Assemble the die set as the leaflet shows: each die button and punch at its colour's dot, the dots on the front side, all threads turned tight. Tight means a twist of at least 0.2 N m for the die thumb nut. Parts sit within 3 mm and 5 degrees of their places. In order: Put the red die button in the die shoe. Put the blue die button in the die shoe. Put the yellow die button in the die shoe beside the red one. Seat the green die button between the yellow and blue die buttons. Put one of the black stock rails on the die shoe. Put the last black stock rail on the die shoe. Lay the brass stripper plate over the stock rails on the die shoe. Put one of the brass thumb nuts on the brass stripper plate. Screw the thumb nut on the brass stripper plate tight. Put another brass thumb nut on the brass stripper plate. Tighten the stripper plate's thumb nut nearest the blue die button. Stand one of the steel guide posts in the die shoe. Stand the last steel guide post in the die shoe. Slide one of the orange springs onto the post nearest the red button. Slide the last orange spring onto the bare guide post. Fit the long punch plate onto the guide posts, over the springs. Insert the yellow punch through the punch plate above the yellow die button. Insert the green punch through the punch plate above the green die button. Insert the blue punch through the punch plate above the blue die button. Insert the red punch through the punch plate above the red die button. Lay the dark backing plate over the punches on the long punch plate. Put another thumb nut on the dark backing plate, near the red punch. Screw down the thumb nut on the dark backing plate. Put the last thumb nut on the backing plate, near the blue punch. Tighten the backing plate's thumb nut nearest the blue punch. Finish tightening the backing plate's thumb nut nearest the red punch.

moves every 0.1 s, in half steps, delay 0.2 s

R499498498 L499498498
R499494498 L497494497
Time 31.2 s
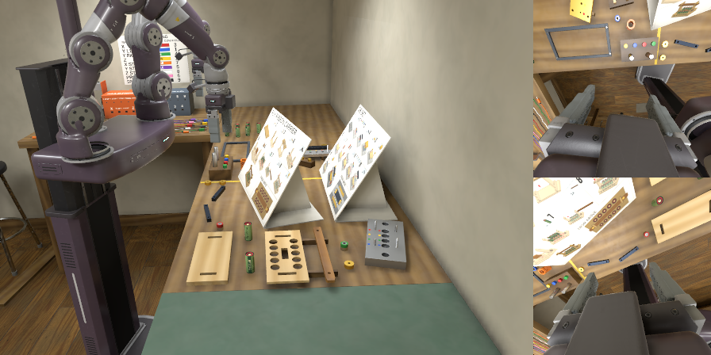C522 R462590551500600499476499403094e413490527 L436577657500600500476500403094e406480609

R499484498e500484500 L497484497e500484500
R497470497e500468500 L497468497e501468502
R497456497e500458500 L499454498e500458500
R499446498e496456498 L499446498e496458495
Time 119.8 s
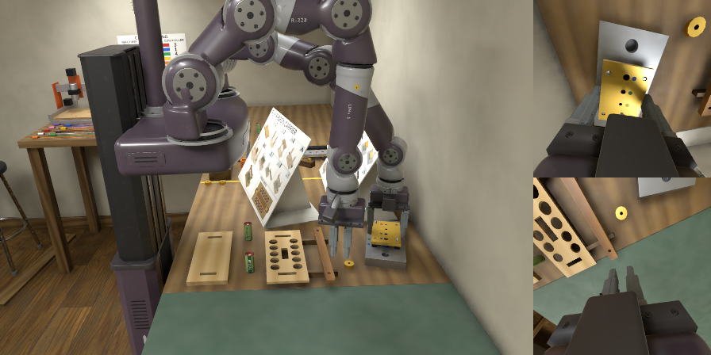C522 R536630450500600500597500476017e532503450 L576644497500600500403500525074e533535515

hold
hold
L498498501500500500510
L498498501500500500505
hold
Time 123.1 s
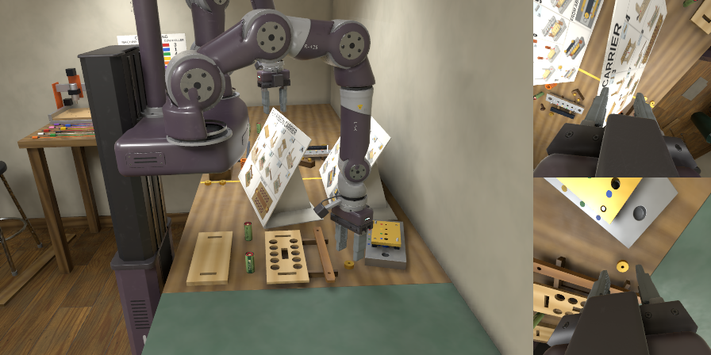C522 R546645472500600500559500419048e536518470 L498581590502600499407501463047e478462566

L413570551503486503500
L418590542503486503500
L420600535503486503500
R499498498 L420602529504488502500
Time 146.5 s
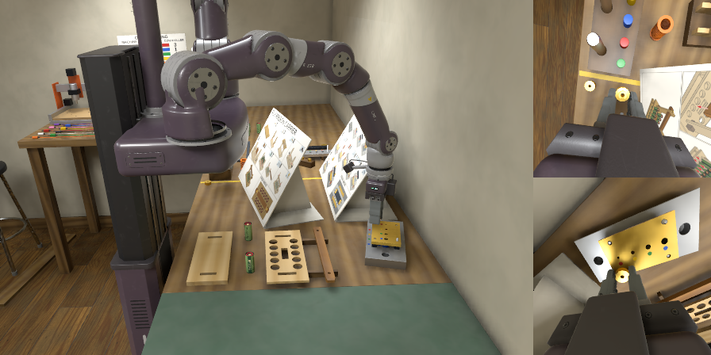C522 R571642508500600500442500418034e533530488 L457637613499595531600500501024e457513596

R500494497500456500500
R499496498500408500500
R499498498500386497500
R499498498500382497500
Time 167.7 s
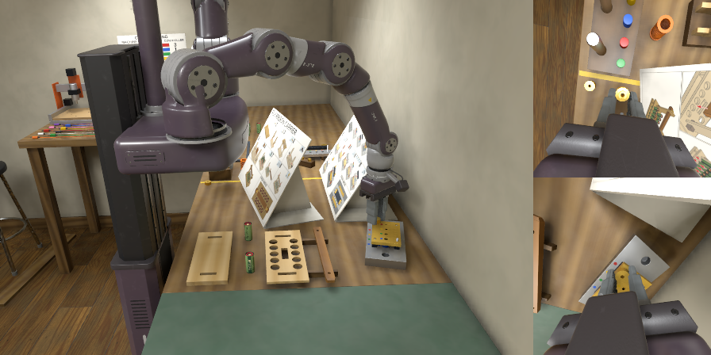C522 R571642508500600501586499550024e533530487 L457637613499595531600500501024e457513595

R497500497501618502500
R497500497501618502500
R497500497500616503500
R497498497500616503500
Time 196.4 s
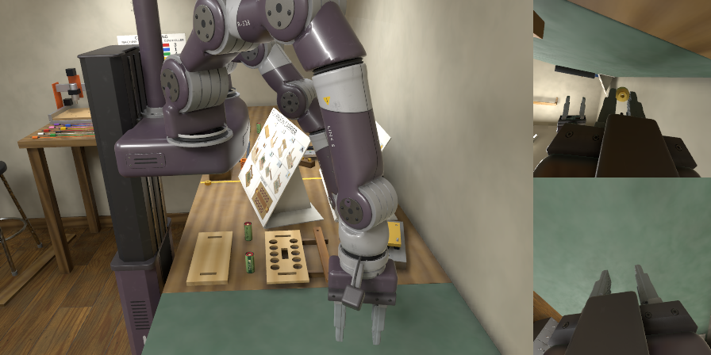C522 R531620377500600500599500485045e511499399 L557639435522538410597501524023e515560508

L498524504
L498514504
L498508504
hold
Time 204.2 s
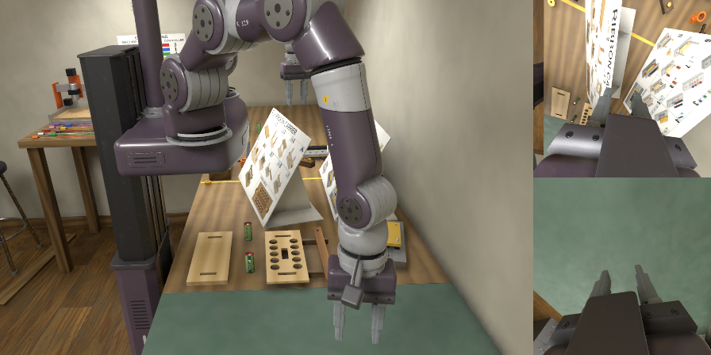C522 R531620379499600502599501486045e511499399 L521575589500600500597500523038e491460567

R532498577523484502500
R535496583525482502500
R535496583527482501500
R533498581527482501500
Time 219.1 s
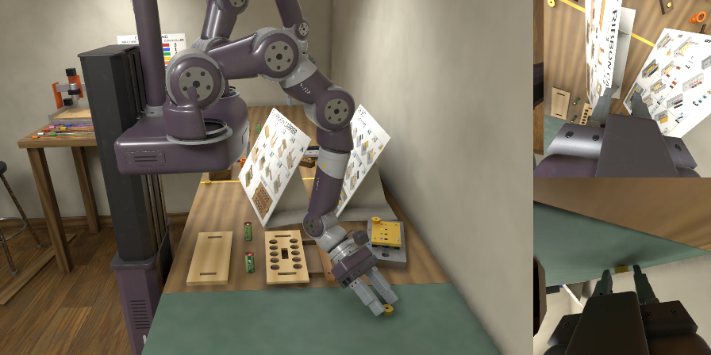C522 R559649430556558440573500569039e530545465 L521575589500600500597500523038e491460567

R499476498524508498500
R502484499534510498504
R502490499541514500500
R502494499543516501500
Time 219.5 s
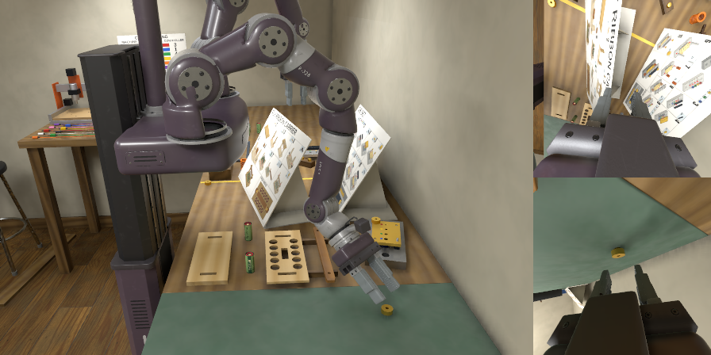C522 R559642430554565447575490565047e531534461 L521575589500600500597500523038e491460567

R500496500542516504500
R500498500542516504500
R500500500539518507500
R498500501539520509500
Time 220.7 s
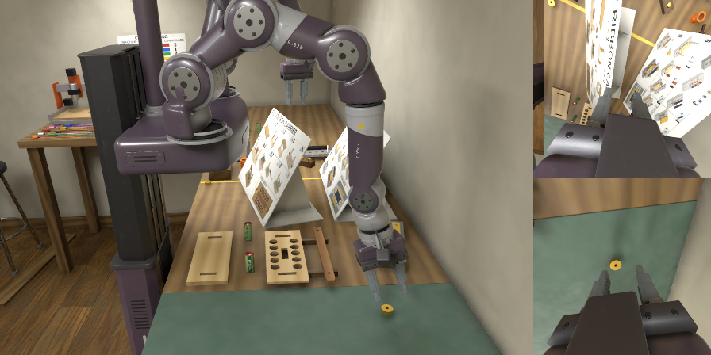C522 R560643430520598494598481505047e532520436 L521575589500600500597500523038e491460567

R494510499507518518500
R497510497504514515500
R497508497500510510500
R499506498499506506500
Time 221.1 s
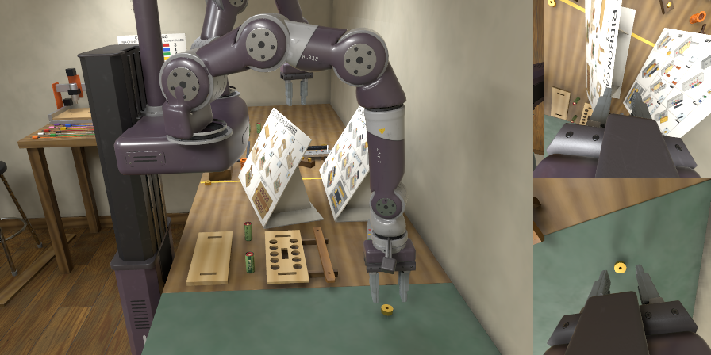C522 R560646430505600500599495489047e539521434 L521575589500600500597500523038e491460567

R500502500500504503500
hold
hold
hold
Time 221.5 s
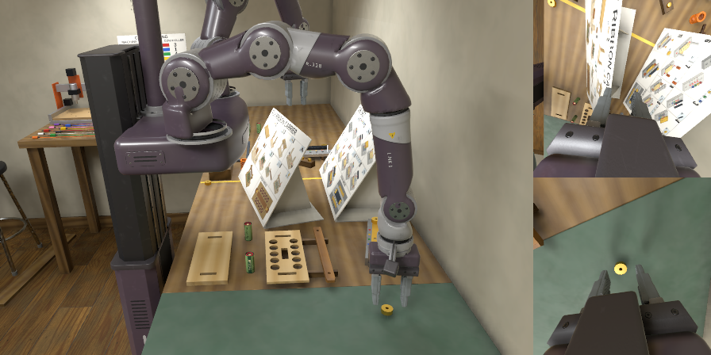C522 R559647429500600500599500485047e540523434 L521575589500600500597500523038e491460567

hold
hold
R496514498500500500494 L482502512
R494530499 L460506527500502500500
R496528501 L437510546
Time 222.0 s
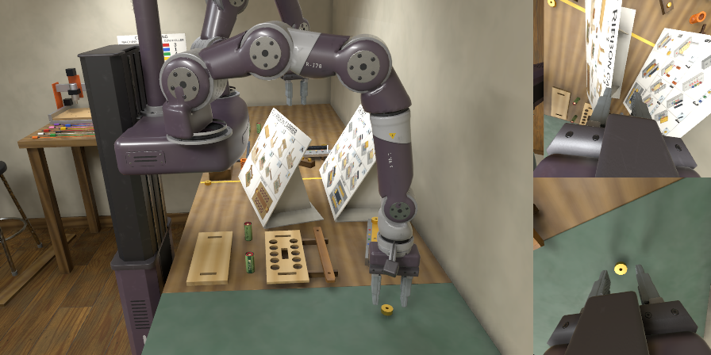C522 R559648429500600500599500485044e540524434 L520575590500600500597500523038e490460568

R496518501502498499500 L417514560500504500500
R497508500 L404520572500504500500
R497504500500500500472 L399522575501504502503
L400532574501504502500
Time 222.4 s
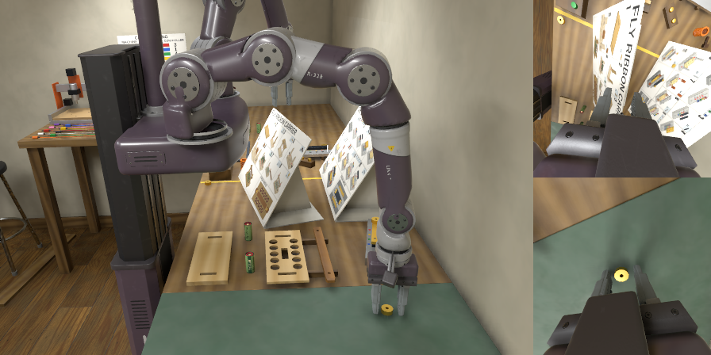C522 R559653429500600500599500486041e540529434 L504579602501600499598500520038e484461576

L404544572501504502500
L410558567503504503500
L413566564503504503500
L413572561501504502500
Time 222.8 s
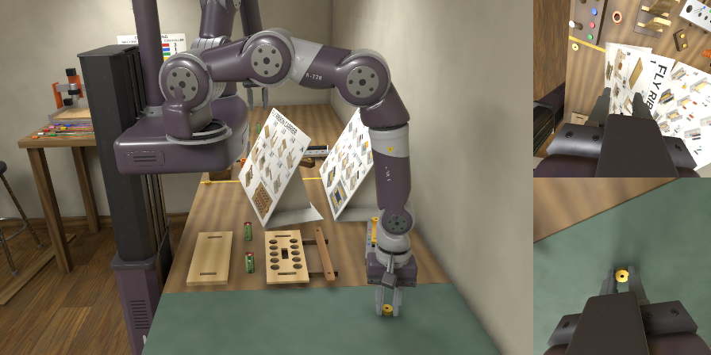C522 R559653429500600500599500485022e540529434 L484588618501600499598500518041e475468591

L414572563503504500500
L413574561504504502500
R499496498 L415572560503504503500
R499484498 L417572560501504502500
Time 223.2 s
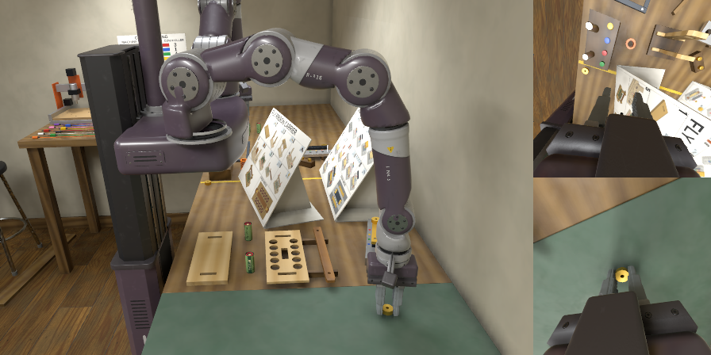C522 R559653429500600500599500485022e540529434 L469601630501600499599499515041e468478604

R499466498 L421568558501504502500
R496444498 L431560549
R497428497 L444548539504502502500
R499426498 L459532526
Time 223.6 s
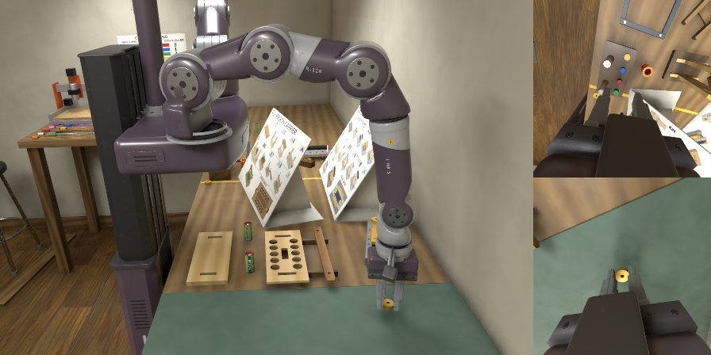C522 R559647430500600500599500485022e539522434 L450618644500600499599500512041e453498616

R499432498 L473520517501502502500
R500446497 L482512510
R500462497 L489506506
R499480498
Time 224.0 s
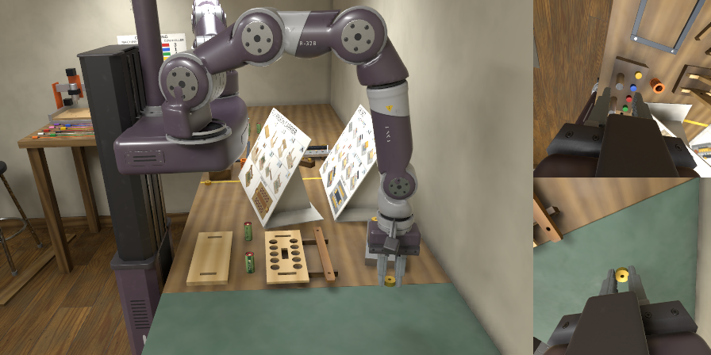C522 R559632430500600500599500485022e537509434 L444624648500600499599500511041e449504619

hold
L499498498
hold
hold
hold
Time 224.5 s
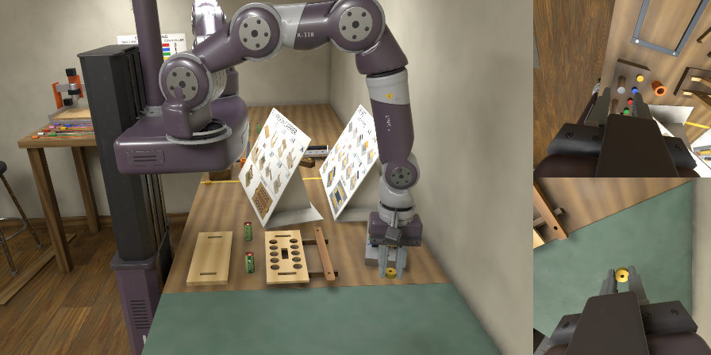C522 R559630430500600500599500485022e536507435 L443624649499600500599501511041e449505619

R499500496 L499498496
L499498493
hold
R500500497
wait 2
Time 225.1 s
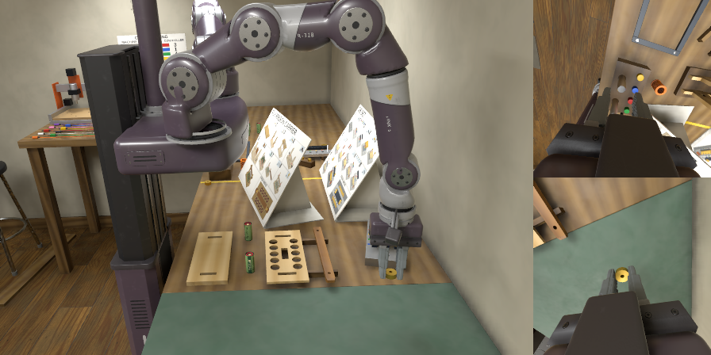C522 R559630429500600500599500485022e536507434 L444624648499600500599501511041e449505619

R506498516 L496516501502500499494
R513498538500502500500 L494532502
R523498566500504500500 L497538503
R531498588502506499500 L498534501
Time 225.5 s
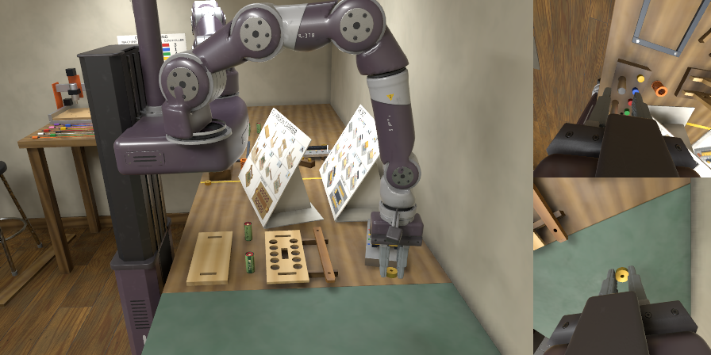C522 R560630433500600500599500485022e537507438 L443627649500600500599500511035e448508620

R536498603 L499526498
R538498609503504500500 L500514497
R540498612503506500500 L499504498
R542498611502506499500 L497500497502500499474
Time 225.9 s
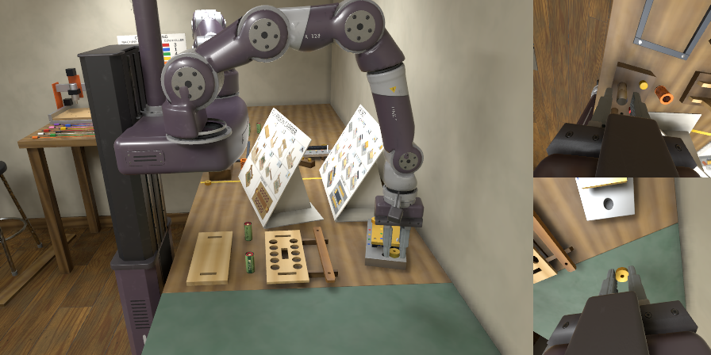C522 R568630454500600499598500481022e539509453 L443634649500600500599500511035e448513621

R537502604502506499500 L497500497
R532506593503506500500
R527516574
R517528548502502499500
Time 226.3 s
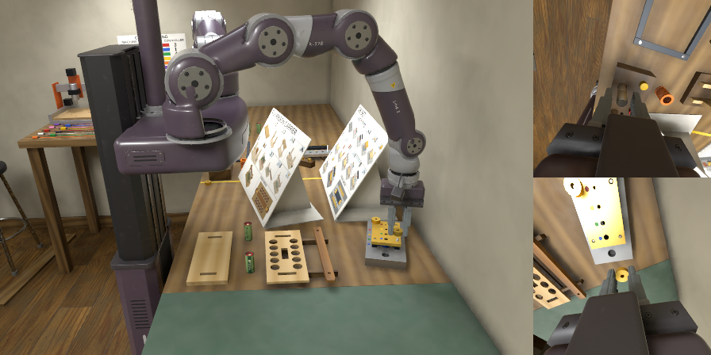C522 R577631476500600499597500477022e539515468 L443634649500600501599500511035e448514621

R509532526
R503526510
R500518503
R500510500 L499494498
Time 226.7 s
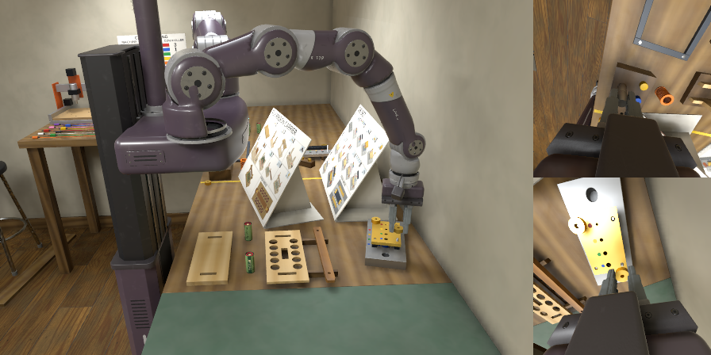C522 R579637484500600500597500476022e539524472 L443634649500600501599500511017e448513621

R500504500 L499478498
R499500498 L499460498
L499442498
L497430500
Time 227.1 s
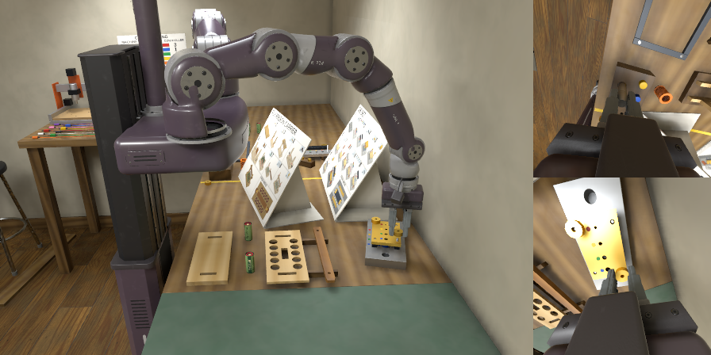C522 R579639484500600500597500476022e539525473 L443630649500600501599500511017e448510620

L496436498
L497454497
L499476498
hold
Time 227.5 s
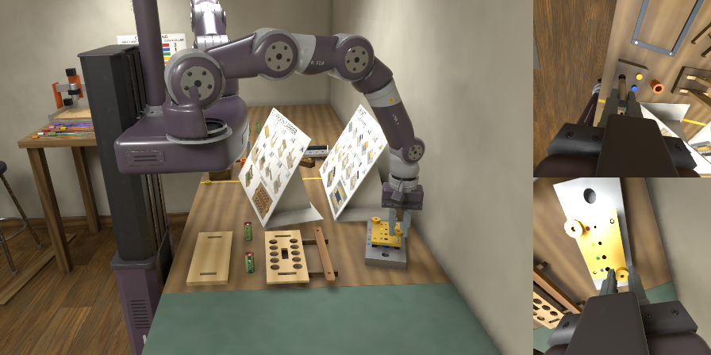C522 R579639484500600500597500476022e539525473 L443618649500600501599500511017e448500617

L499498498
hold
hold
hold
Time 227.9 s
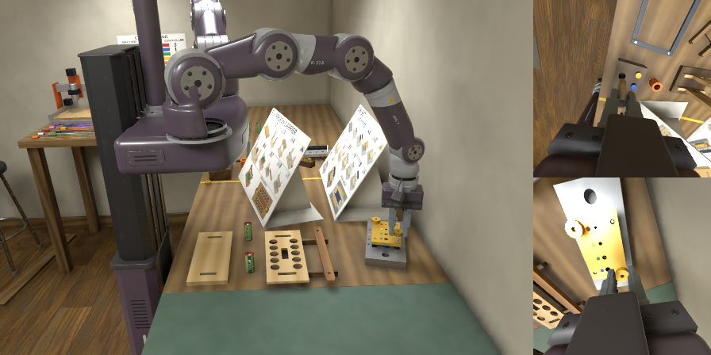C522 R579639484500600500597500476022e539525473 L443617649500600500599500511017e449499616

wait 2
R499500498
R497504497
R497508497
R499508496
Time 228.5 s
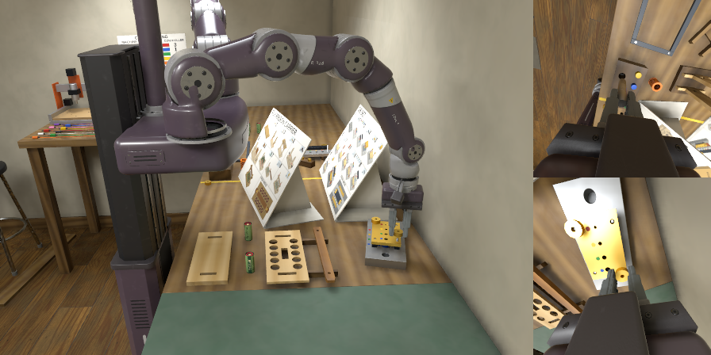C522 R579639484500600500597500476022e539526473 L443617649500600501599500511017e449499616

R500508497
R499508498
R497508497
hold
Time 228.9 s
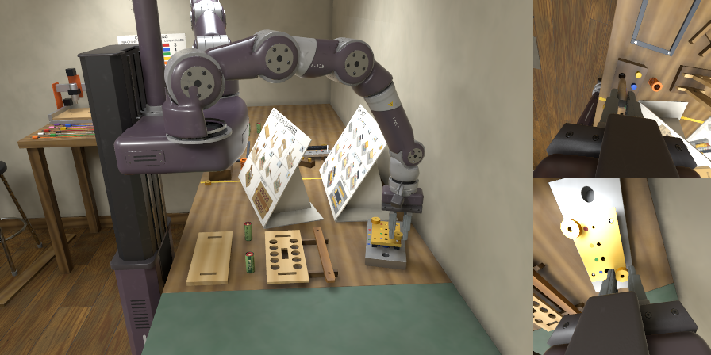C522 R579641484500600500597500476023e540528472 L443617649500600501599500511017e448499616

hold
hold
R500500497
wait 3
R499498498
hold
hold
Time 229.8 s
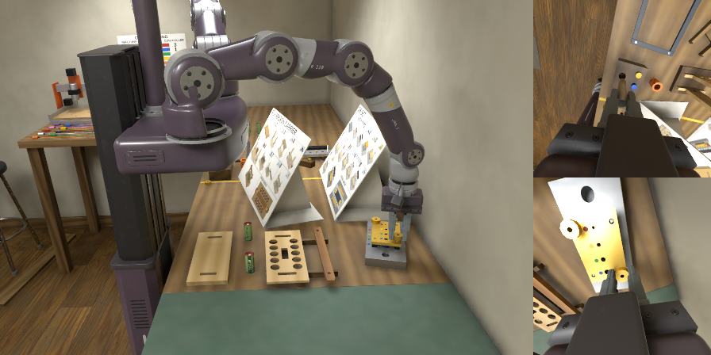C522 R579641484500600500597500476022e540528472 L443617649500600501599500511017e448499616

hold
R497500497502546499508
R497502497502592499500
R497504497501608502500
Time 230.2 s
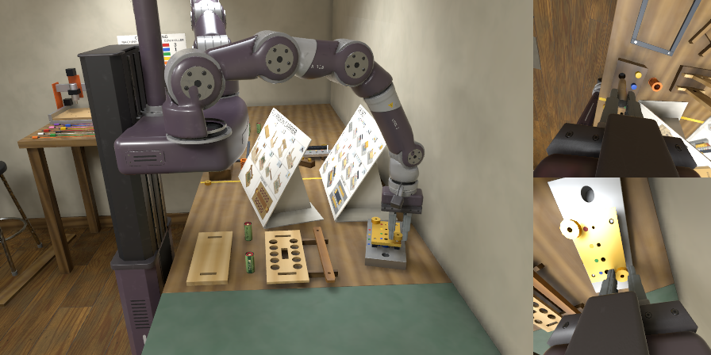C522 R579641484500600500596500472022e540528473 L443617649500600501599500511017e449499616

R497502497501610502500
R497502497501612502500
R497502497501612502500
R497502497501612502500
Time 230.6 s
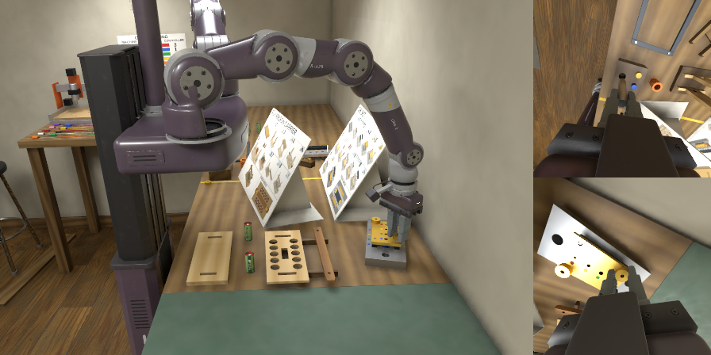C522 R579641484501600501547500411023e540528472 L443617649500600501599499511017e448499616

R499502498500612503500
R499502498500610503500
R499502498500610500500
R499502496500610500500
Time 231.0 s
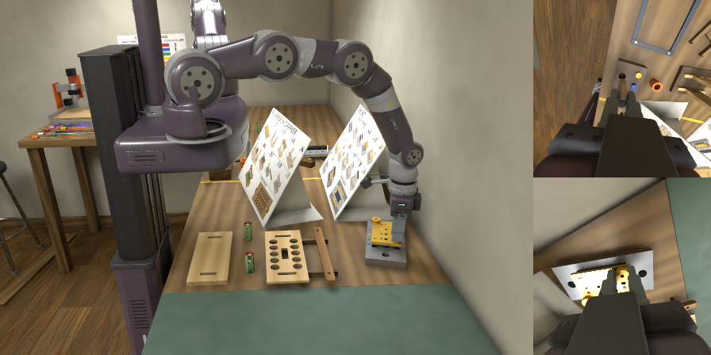C522 R579641484500600500457500410023e539528473 L443617649500600501599500511017e448499616

R499502496501610502500
R499502496500610500500
R499502496500612500500
R499502496500610500500
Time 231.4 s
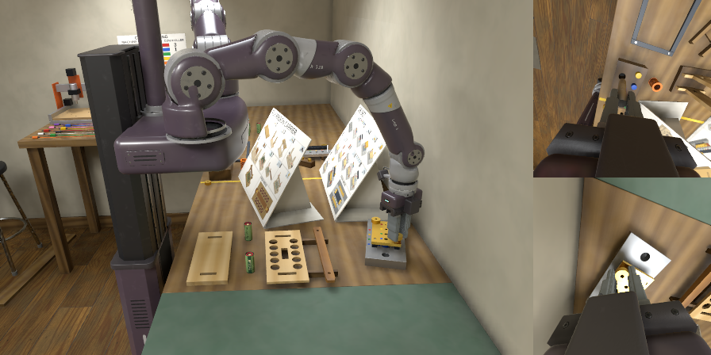C522 R579641485500600500404500471023e539528473 L443617649500600500599500511017e448499616

R499502496500604500510
R499500496500566500508
R499496496500516500500
R497494497500456500500
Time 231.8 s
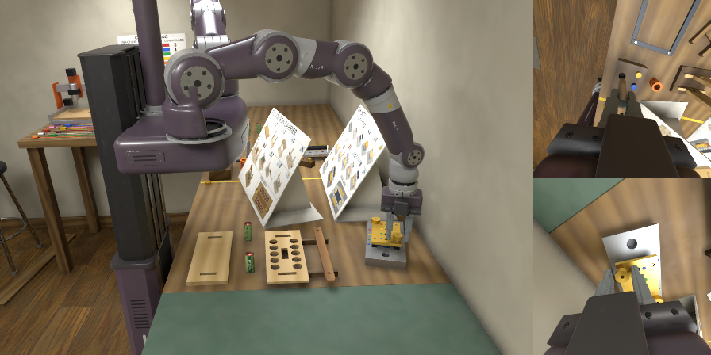C522 R579642484500600500408500538033e539529472 L443617649500600501599500511017e449499616

R496496498500408500500
R497498500500388500500
R499498498500386497500
R499498498502384499500
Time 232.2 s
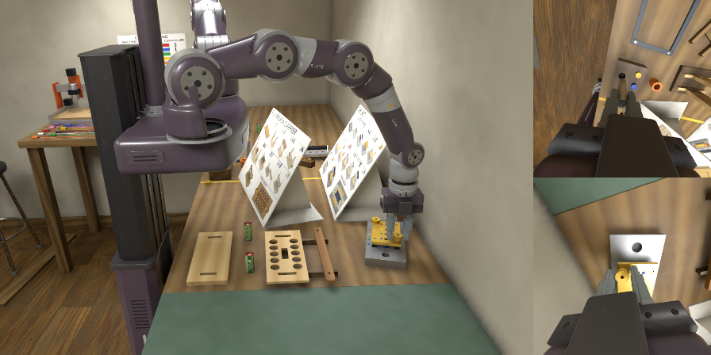C522 R579641484500600500401500485031e539528472 L443617649500600501599500511017e449499616

R500498497500384500500
R499498496500384500500
R497498497499384498500
R499498498500386497500
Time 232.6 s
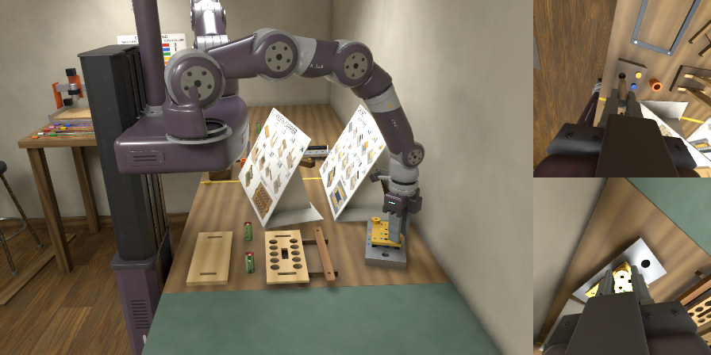C522 R579641484500600500447500415031e539528472 L443617649500600501599500511017e449499616

R499500498500386500500
R499500498500384500500
R499498498500384500500
R497498497500384500500
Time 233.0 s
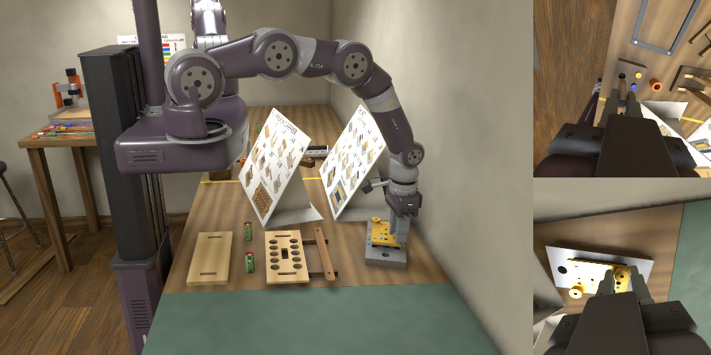C522 R580641484500600500529500404031e539528472 L443617649500600501599500511017e448499616

R497498497499386498500
R497500497500386497500
R497498500502384499500
R499498498500384500500
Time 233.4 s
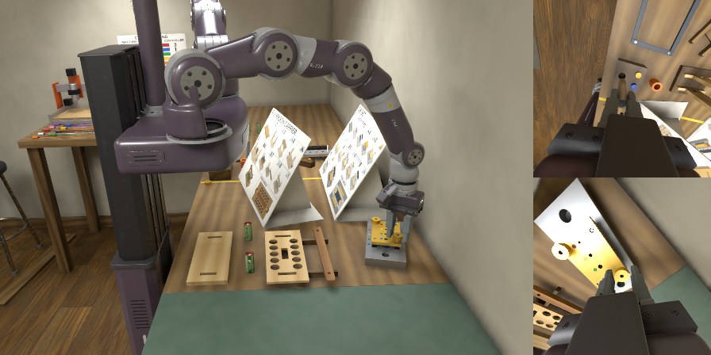C522 R579641484500600500591500459031e539528472 L443617649500600501599500511017e449499616

R499498498499384498500
R499498498499384498500
R499498498500392500500e505496503 Le500502500
R499498498502432499500
